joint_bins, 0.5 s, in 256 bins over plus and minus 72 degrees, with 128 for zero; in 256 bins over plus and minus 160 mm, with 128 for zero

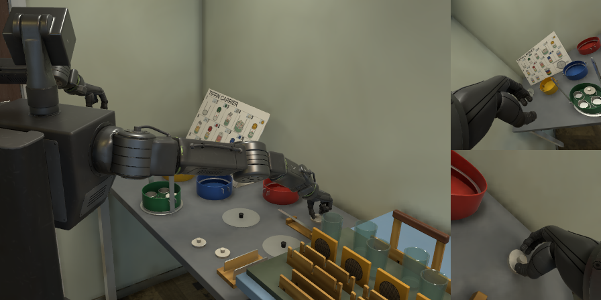R joints 74 44 -116 36 74 -24 56, 641 -550 22, 9 -6 -99, 80 -59 11, 25, tips 12 21 104, 20 58 105, 5 58 105, -8 34 56, -18 33 50. L joints 114 59 -96 135 64 -71 71, 465 140 340, 19 -5 -98, -96 21 -20, 19, tips 13 -23 104, 20 -55 106, 6 -55 105, -8 -34 55, -18 -33 50. Torso joints 746. Base. Camera -788 -715 820, 88 30 -38, 33 -94 2

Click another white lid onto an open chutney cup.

128 128 128 127 129 128 127 72 128 129 128 128 126 128 128 126 128 128 128 128 128 128 128 128 128 128 128 128 128 128 60 128 128 128 128 128 128 128 128 128 128 128 128 128 128 128 128 128 128 128
